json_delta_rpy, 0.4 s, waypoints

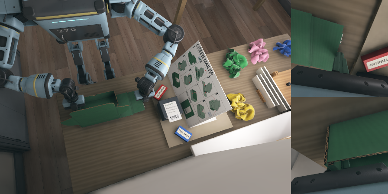R 508 -82 23, 47 3 -88, -7 100 -1, 9. L 489 313 26, 2 1 -100, -8 100 0, 0. Base. Camera 862 177 1095, -34 13 -93, 20 98 7

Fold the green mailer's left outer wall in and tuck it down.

{"right": {"position": {"x": -0.4, "y": -2.2, "z": -9.1}, "rotation": {"roll": -0.2, "pitch": -1.5, "yaw": 0.4}, "grip": 0.07}, "left": {"position": {"x": -0.9, "y": -24.1, "z": 37.7}, "rotation": {"roll": 0.2, "pitch": -7.7, "yaw": -0.3}}, "base": {"forward": 0.0, "left": 0.1, "turn_left": 0.0}}
